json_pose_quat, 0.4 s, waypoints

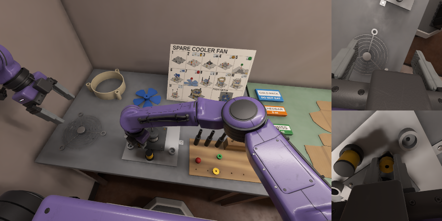R 383 160 44, -1 0 -100, 44 90 -1, 24. L 381 395 273, 6 -37 -93, -99 -17 1, 94. Base. Head 8 54. Camera 122 9 682, 58 8 -81, 13 -99 0
{"right": {"position": [0.383, 0.160, 0.044], "rotation": [0.004, -0.227, -0.974, 0.003], "gripper": 0.024}, "left": {"position": [0.381, 0.395, 0.273], "rotation": [0.125, 0.750, -0.633, 0.144], "gripper": 0.094}, "base": [0.000, 0.000, 0.000], "head": [0.134, 0.942]}

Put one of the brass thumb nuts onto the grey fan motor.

{"right": {"position": [0.383, 0.159, 0.044], "rotation": [0.004, -0.678, -0.735, 0.000], "gripper": 0.020}, "left": {"position": [0.382, 0.395, 0.273], "rotation": [0.123, 0.755, -0.628, 0.143]}, "head": [0.129, 0.942]}
